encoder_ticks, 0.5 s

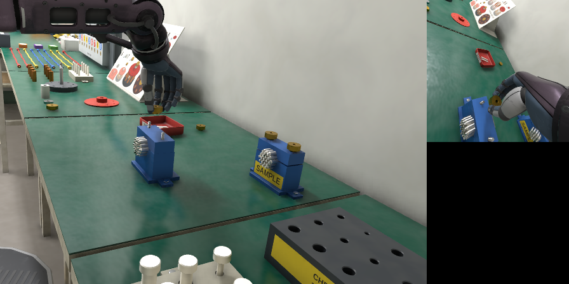R joints 98 55 -93 82 118 -66 -43, 543 -213 132, 1 -1 -100, 41 91 0, 18, tips 13 24 104, 18 55 105, 3 56 106, -10 49 102, -23 51 92. Torso joints 552. Base. Camera 576 -932 312, 12 94 -32, 99 -9 11
3162,2672,994,2983,3388,1299,1557,18,13,24,104,18,55,105,3,56,106,-10,49,102,-23,51,92,552,0,0,2048

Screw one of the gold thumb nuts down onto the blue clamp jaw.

3139,2682,1001,3006,3403,1294,1517,4,13,34,101,18,48,103,4,50,104,-10,50,102,-23,51,92,554,0,0,2048
